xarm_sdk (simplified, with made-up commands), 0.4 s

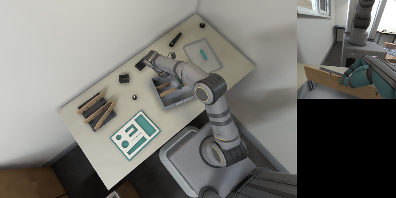R 405 -95 127, -23 -56 -79, -94 35 2, 0, tips 13 35 105, 14 46 106, 6 37 55. Base. Camera 218 245 992, 26 -17 -95, -62 -78 -3
arm.set_servo_cartesian([404.7, -95.1, 127.1, 178.7, -37.4, -109.8])
arm.set_gripper_position(0)
arm.move_thumb(12.6, 34.8, 104.9)
arm.move_index(13.6, 45.7, 105.6)
arm.move_middle(5.5, 36.8, 54.6)
base.move(0.0, 0.0, 0.0)

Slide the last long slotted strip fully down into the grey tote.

arm.set_servo_cartesian([398.6, -98.2, 126.0, 178.7, -37.5, -112.8])
arm.move_thumb(14.6, 43.8, 101.9)
arm.move_index(14.6, 37.7, 103.6)
arm.move_middle(5.5, 37.8, 53.6)
base.move(-0.1, 0.1, 0.0)
